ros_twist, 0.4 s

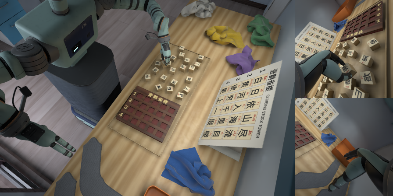R 419 -424 1083, 0 0 -100, 100 -1 0, 81, tips 13 -10 103, 18 89 104, 3 90 105. L 482 207 834, 0 1 -100, -79 62 1, 14, tips 13 -22 104, 12 -59 105, 6 -37 56. Base. Camera 710 -408 1580, -24 42 -87, 88 48 -1

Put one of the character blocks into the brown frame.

right_twist: {linear: {x: -0.001, y: -0.001, z: 0.000}, angular: {x: 0.00, y: 0.00, z: 0.00}}
right_gripper: {position: 0.081}
right_thumb: {thumb_x: 0.000, thumb_y: 0.000, thumb_z: 0.000}
right_index: {index_x: 0.000, index_y: 0.000, index_z: 0.000}
right_middle: {middle_x: 0.000, middle_y: 0.000, middle_z: 0.000}
left_twist: {linear: {x: 0.105, y: -0.270, z: 0.001}, angular: {x: 0.01, y: -0.01, z: -0.85}}
left_gripper: {position: 0.000}
left_thumb: {thumb_x: 0.000, thumb_y: 0.000, thumb_z: 0.000}
left_index: {index_x: 0.000, index_y: 0.000, index_z: 0.000}
left_middle: {middle_x: 0.000, middle_y: 0.000, middle_z: -0.004}
cmd_vel: {linear: {x: 0.000, y: 0.000}, angular: {z: 0.000}}
